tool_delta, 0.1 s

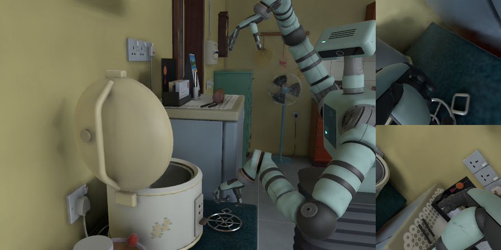R 198 -47 1081, 0 100 0, -97 0 22, 81, tips 13 -10 103, 18 89 104, 3 90 105. L 136 494 969, -5 100 2, 98 5 -21, 28, tips 13 -11 91, 13 -68 91, 5 -37 62. Camera 527, 0 21 98, 100 0 0

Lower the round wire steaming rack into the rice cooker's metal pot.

R500500500500500500500 L500501518500500500501t500500500i499500500m501500500
